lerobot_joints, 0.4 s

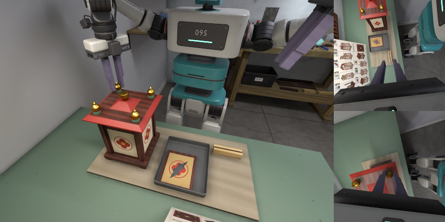R joints 136 43 -127 104 -59 82 156, 436 -233 269, 0 0 -100, -95 32 0, 25. L joints 138 62 -101 101 -49 102 -36, 374 258 410, 3 -31 -95, -99 -11 0, 28. Torso joints 372. Base. Camera 840 122 552, -73 -28 -62, -37 93 1
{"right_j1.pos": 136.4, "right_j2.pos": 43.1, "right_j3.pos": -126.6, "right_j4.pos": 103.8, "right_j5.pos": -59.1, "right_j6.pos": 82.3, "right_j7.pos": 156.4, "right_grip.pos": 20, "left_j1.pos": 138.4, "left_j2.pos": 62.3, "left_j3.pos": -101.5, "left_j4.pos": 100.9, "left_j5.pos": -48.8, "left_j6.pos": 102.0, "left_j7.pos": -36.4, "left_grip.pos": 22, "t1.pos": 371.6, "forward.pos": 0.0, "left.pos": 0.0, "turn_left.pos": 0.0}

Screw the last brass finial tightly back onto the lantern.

{"right_j1.pos": 136.5, "right_j2.pos": 43.1, "right_j3.pos": -126.7, "right_j4.pos": 103.8, "right_j5.pos": -59.0, "right_j6.pos": 82.2, "right_j7.pos": 157.1, "right_grip.pos": 28, "left_j1.pos": 138.4, "left_j2.pos": 62.3, "left_j3.pos": -101.5, "left_j4.pos": 100.9, "left_j5.pos": -48.8, "left_j6.pos": 102.0, "left_j7.pos": -36.4, "left_grip.pos": 22, "t1.pos": 371.5, "forward.pos": 0.0, "left.pos": 0.0, "turn_left.pos": 0.0}
